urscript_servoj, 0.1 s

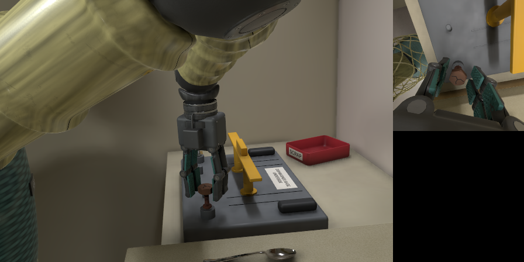R joints 126 44 62 132 -72 -73 -147, 527 -112 66, 0 0 -100, 71 -70 0, 46. Torso joints 560. Base. Camera 306 -788 380, 29 92 -27, 95 -32 -8
servoj([2.1905, 0.7678, 1.0875, 2.2983, -1.2545, -1.2696, -2.5626])
rq_move(150)
set_torso([0.560])
set_base([0.000, 0.000, 0.0000])

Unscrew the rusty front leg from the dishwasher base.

servoj([2.1950, 0.7660, 1.0823, 2.2983, -1.2527, -1.2659, -2.5275])
set_base([0.000, 0.000, 0.0001])
